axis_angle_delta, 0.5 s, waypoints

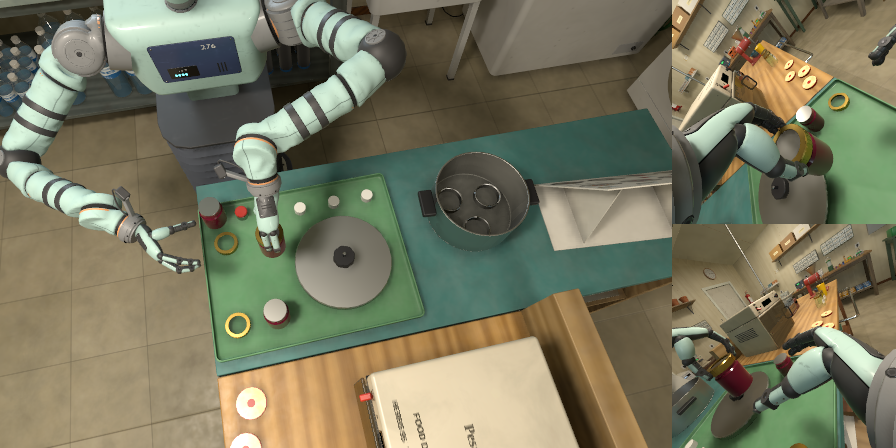R 513 -67 183, -1 97 -23, 100 1 0, 78, tips 13 -6 105, 18 84 105, 3 85 105. L 529 95 205, 0 -1 -100, -100 -4 0, 51, tips 12 -7 105, 18 -71 105, 3 -71 105. Base. Camera 896 135 1085, -38 11 -92, 20 98 3

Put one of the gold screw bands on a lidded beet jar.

right position: 1.3 11.4 -1.3; rotation: 0.26 -0.03 0.97 4.0; gripper: 7.8; thumb: 0.0 0.0 0.0; middle: 0.0 0.0 0.0
left position: -0.5 0.3 0.2; rotation: 0.02 0.00 1.00 47.3; gripper: 3.7; thumb: 0.1 -2.0 -0.2; index: -0.1 1.3 -0.1; middle: 0.0 0.7 -0.1
base: 0.0 0.0 0.0
